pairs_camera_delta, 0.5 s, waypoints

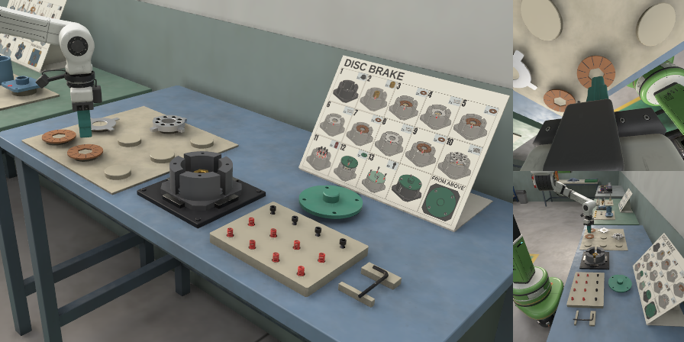R -425 -97 1492, -3 90 43, 28 42 -86, 0. Base. Camera 641, 3 -90 -43

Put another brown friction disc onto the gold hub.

position x=-8 y=+21 z=+15 rotation rx=+0.3 ry=-0.2 rz=+0.1 | base forward=-1 left=+0 turn_left=+0.0
